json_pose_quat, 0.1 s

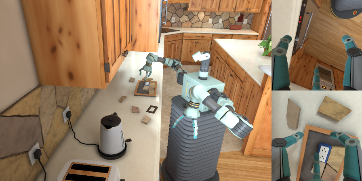R 187 -687 84, 10 -32 -94, -65 69 -30, 85, tips 0 -51 147, 44 25 147, -44 25 147. L 362 317 149, 17 5 -98, -89 -42 -18, 142, tips 0 82 147, 71 -41 147, -71 -41 147. Base. Camera 1031 1124 891, -34 -83 -44, -93 38 1
{"right": {"position": [0.187, -0.687, 0.084], "rotation": [0.008, 0.354, -0.920, 0.169], "gripper": 0.085, "thumb": [0.000, -0.051, 0.147], "index": [0.044, 0.025, 0.147], "middle": [-0.044, 0.025, 0.147]}, "left": {"position": [0.362, 0.317, 0.149], "rotation": [0.070, -0.842, 0.532, -0.059], "gripper": 0.142, "thumb": [0.000, 0.082, 0.147], "index": [0.071, -0.041, 0.147], "middle": [-0.071, -0.041, 0.147]}, "base": [0.000, 0.000, 0.000]}

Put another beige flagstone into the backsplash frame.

{"right": {"position": [0.187, -0.686, 0.085], "thumb": [0.000, -0.050, 0.146]}, "left": {"position": [0.362, 0.318, 0.148]}, "base": [-0.026, -0.046, 0.001]}
